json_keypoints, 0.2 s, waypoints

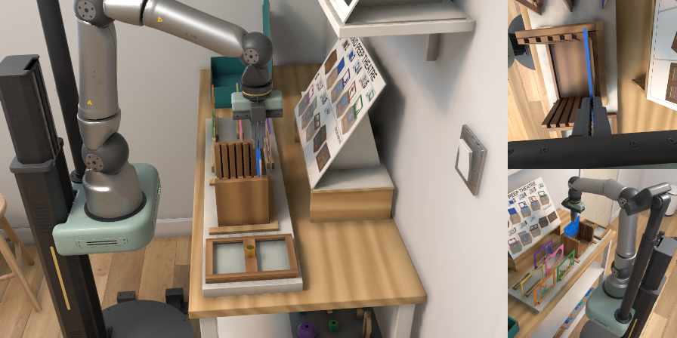R 423 -119 210, 0 0 -100, 100 1 0, 3. Camera 374 -1285 871, 3 85 -53, 100 -5 -3
{"arm": {"points": [423.1, -118.2, 329.7, 411.7, -118.9, 209.7, 434.6, -118.8, 209.7]}}

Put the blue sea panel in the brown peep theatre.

{"arm": {"points": [422.2, -117.8, 291.0, 412.5, -118.4, 170.9, 432.5, -118.2, 171.0]}}
